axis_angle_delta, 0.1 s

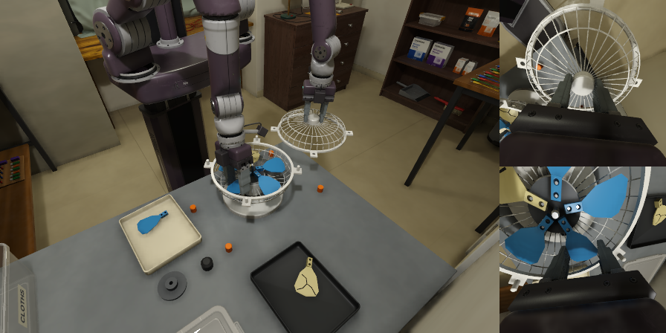R 406 -148 113, 20 -11 -97, 97 -7 21, 53. L 393 222 147, -1 0 -100, 79 61 -1, 41. Base. Camera 783 -473 632, -52 52 -68, 71 70 -2

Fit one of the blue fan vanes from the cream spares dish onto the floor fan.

right position: 0.0 0.0 -0.1; rotation: -0.57 -0.72 -0.39 0.1; gripper: 6.4
left position: 0.0 0.0 0.0; gripper: 3.1
